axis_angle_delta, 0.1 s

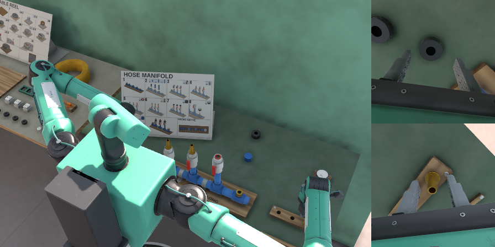R 382 -567 42, 0 0 -100, -66 -75 0, 46. L 373 227 51, 0 1 -100, 50 -87 -1, 72. Base. Camera -547 -645 1443, 59 37 -71, 49 -87 -5

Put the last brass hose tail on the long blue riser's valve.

right position: 0.0 0.1 0.0; gripper: 0.6
left position: 0.0 0.0 0.0
base: 0.0 0.0 0.0
